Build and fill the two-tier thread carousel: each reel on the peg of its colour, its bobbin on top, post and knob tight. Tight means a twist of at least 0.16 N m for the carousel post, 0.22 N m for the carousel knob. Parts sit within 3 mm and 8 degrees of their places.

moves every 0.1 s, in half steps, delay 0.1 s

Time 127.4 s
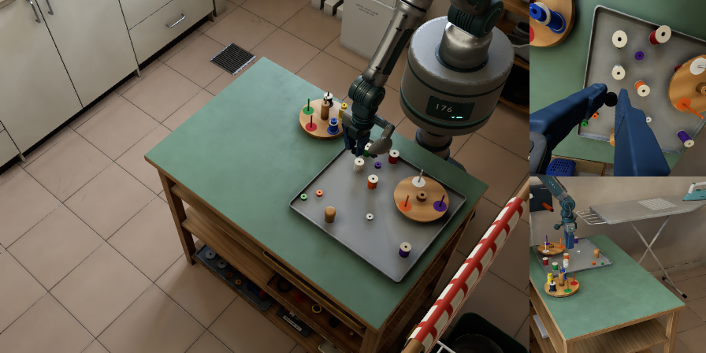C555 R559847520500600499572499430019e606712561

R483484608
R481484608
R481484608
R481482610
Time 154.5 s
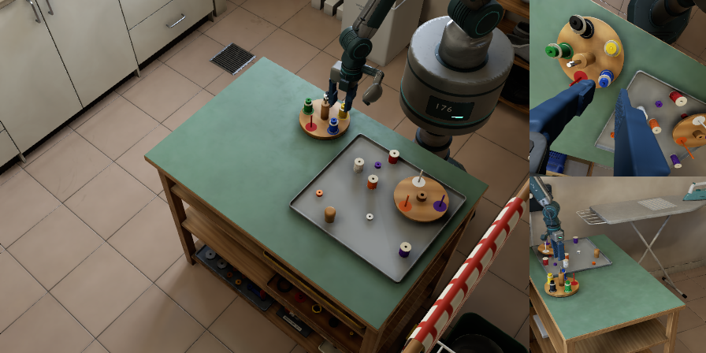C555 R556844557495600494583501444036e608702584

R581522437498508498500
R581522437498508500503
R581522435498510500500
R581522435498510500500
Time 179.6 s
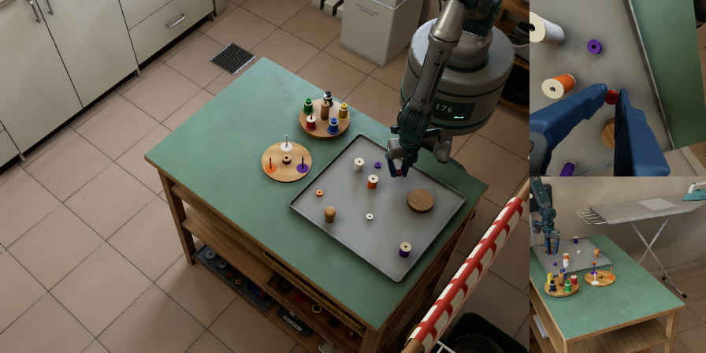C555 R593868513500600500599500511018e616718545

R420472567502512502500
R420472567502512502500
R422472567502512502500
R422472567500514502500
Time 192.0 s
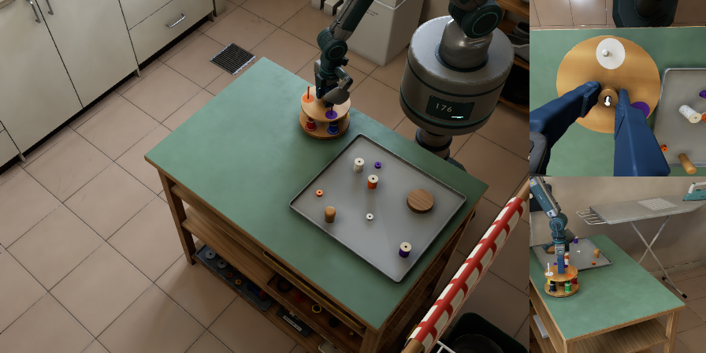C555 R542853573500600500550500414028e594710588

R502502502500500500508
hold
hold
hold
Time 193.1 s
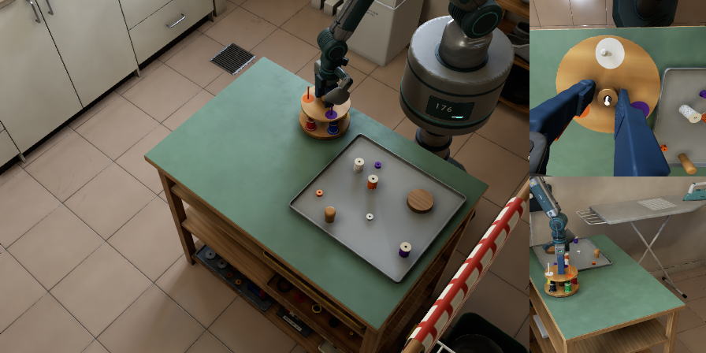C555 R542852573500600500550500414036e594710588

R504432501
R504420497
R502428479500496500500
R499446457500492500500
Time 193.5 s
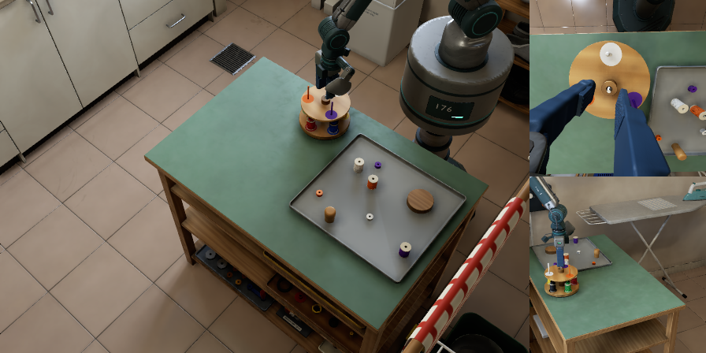C555 R542840572500600500550500414036e602704590

R499472427502490500500
R499492404500488500500
R501508394500490498500
R499516396500490498503
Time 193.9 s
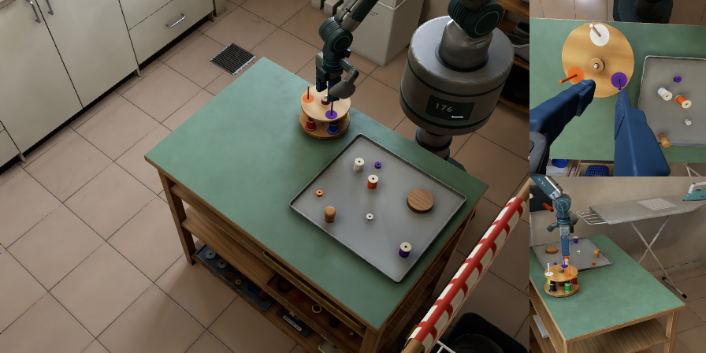C555 R541833558500600500557501418036e605703584

R499520396498490500500
R501520394498490500500
R501520394498492500500
R499520394498492500500
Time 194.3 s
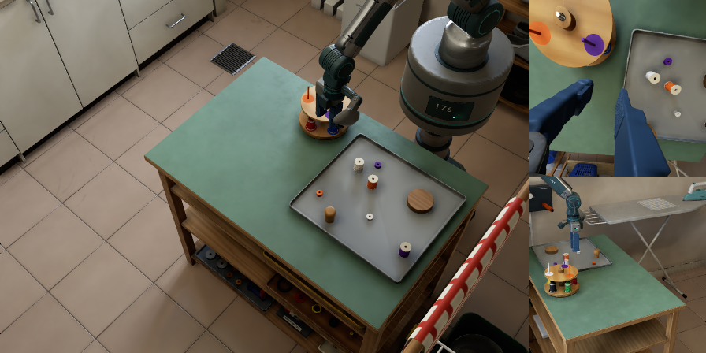C555 R541837535500600501562501422039e601710572

R499520394496490501500
R499520394496490501500
R499520394498490500500
R499522394498492500500
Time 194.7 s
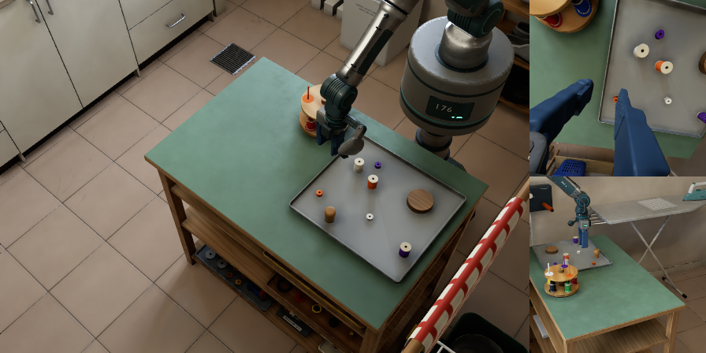C555 R540842512500600500567500426039e598719559

R499524396498492500500
R500526398498490500503
R501532402498488500500
R501542412498490500500
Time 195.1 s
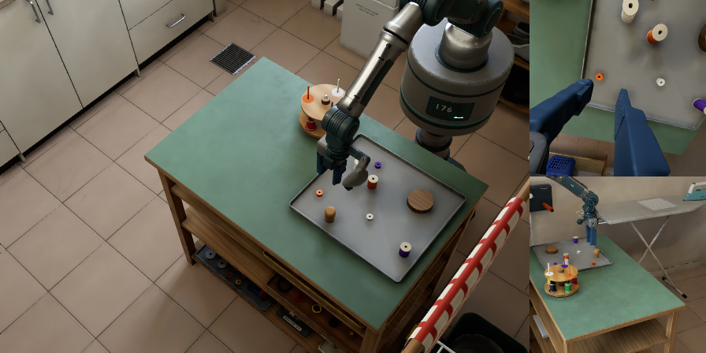C555 R540847489501600501572500431039e596732546

R501548436498492502500
R500548461496494503500
R501536484496496501500
R502524498
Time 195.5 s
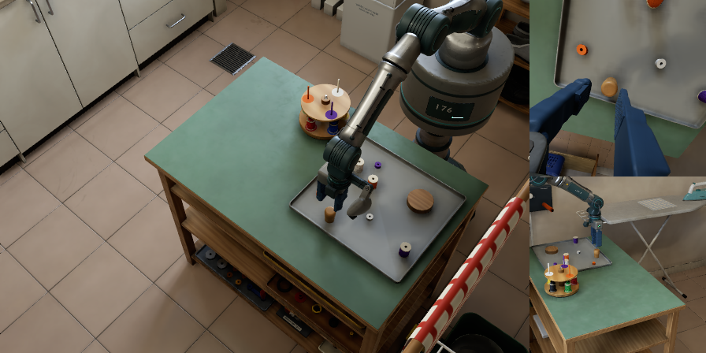C555 R540857474500600501577500436042e594746536

R500510502
R502504502
hold
hold
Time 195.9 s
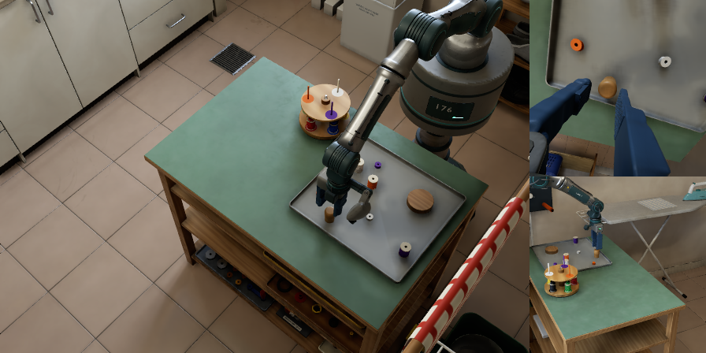C555 R539861473500600500577500436042e593748535

hold
R502508502
R502520502500500500497
R503528504
R500528502
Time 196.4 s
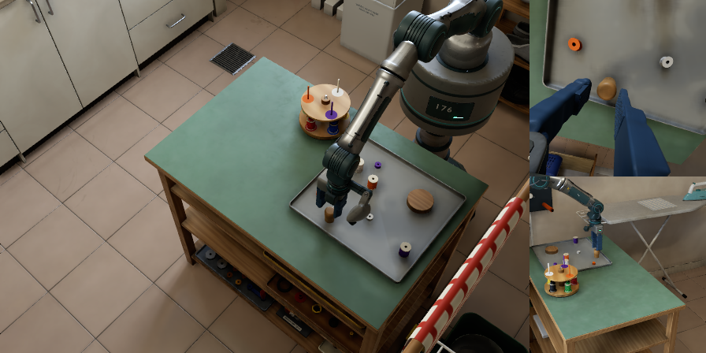C555 R540864473501600500577500436042e593750535

R503522504
R502512502
R502506502
R500506502
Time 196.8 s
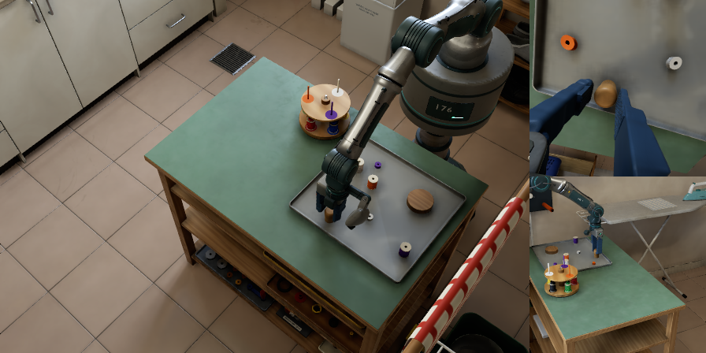C555 R539869473501600500577500436039e592753534

hold
hold
R503496504500500502483
hold
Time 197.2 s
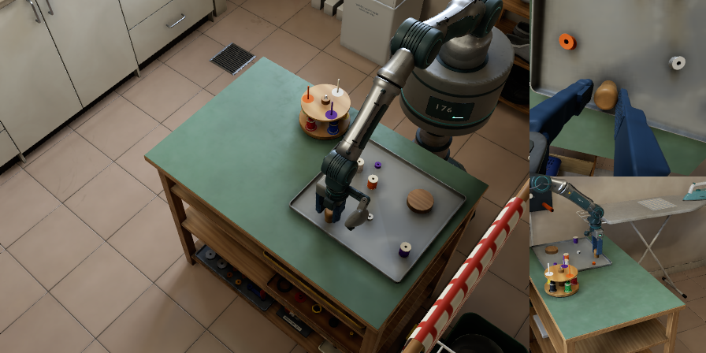C555 R539870473500600500577500436039e592754534

hold
hold
hold
hold
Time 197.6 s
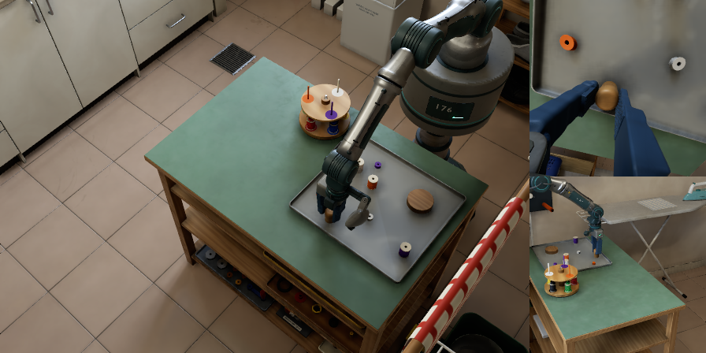C555 R539870474500600500577500436031e592754534

R504478507500498500500
R504456520500496500500
R504440548500492500500
R505436576500490498500
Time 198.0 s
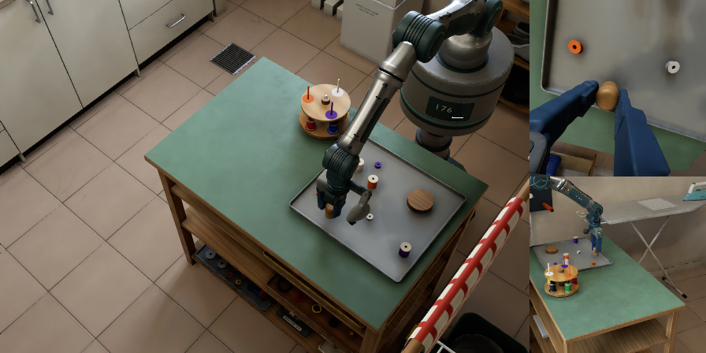C555 R539865476500600500579500438031e593750535

R507438593500490498500
R506444601500490500500
R507448603502490500500
R509446602502490500500
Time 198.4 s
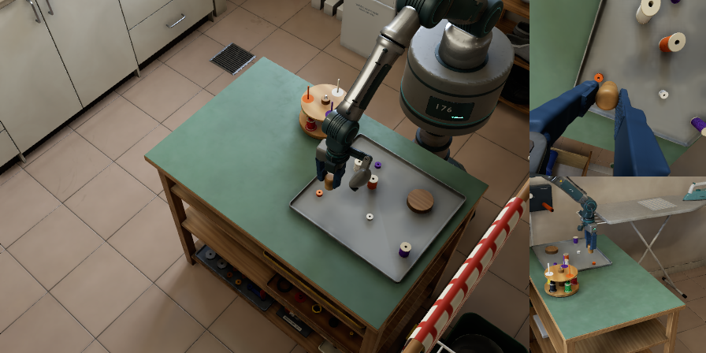C555 R540853496500600499583500445031e595732547

R509446604502490500500
R507446605502490500500
R505446605504490499500
R507446603504490499500
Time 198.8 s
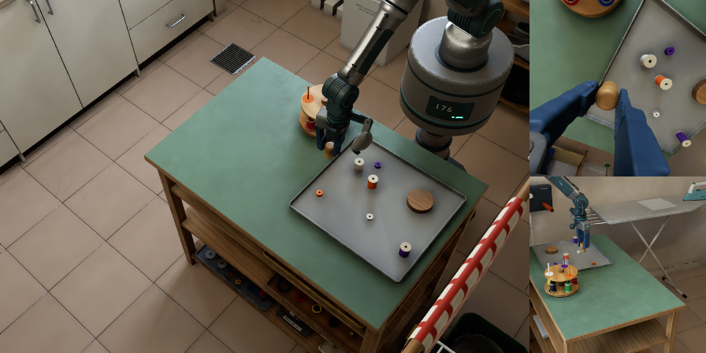C555 R541842518499600499587500451031e599717561

R507446605502490500500
R507448605502490498500
R507450607502488498500
R507454607502488500500
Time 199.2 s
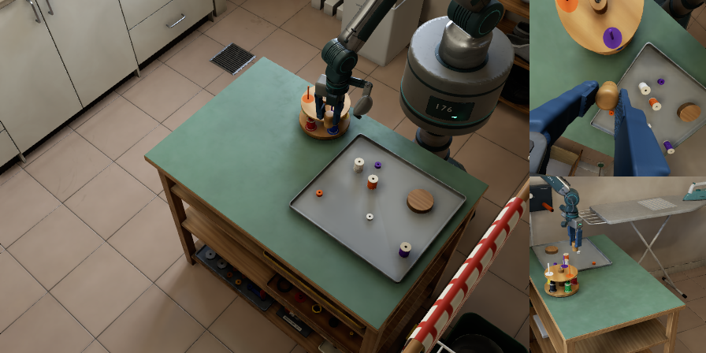C555 R542831540500600499591499458031e604706575

R506462609502486500500
R506472611502484500500
R505494605502486500500
R507516593502488500500
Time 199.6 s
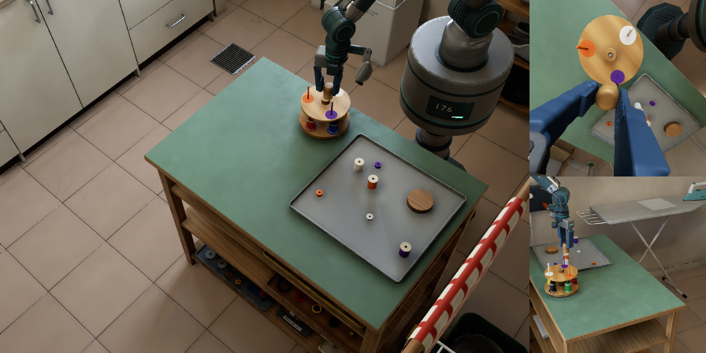C555 R543825563500600498595500468031e611699588

R505538564504490499500
R503550536502492502500
R501542516502494502500
R502526508
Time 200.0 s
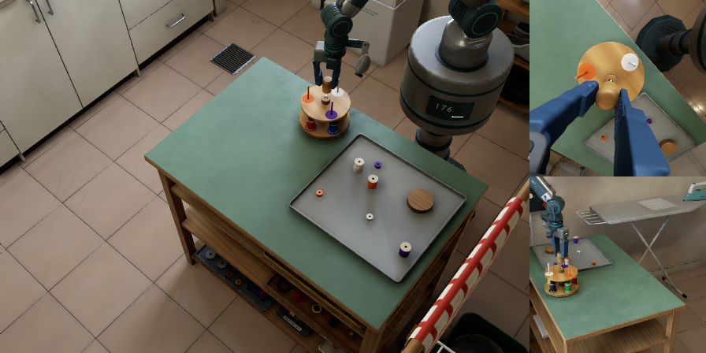C555 R544833575500600500597500474031e608700592

R503512504
R504504501
hold
R502498502
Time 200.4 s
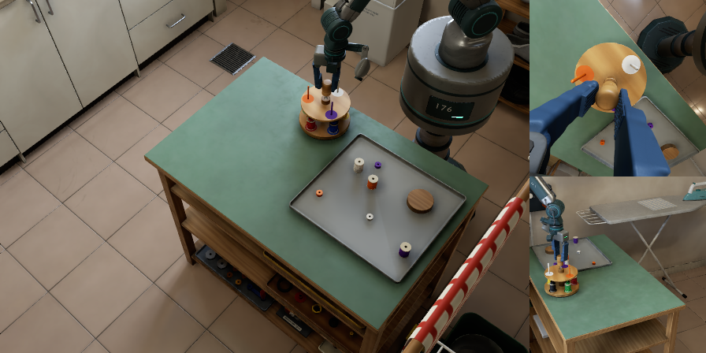C555 R544836575500600500597500475031e606702592

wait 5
R502500502
R500506502
R502510502
R502512500
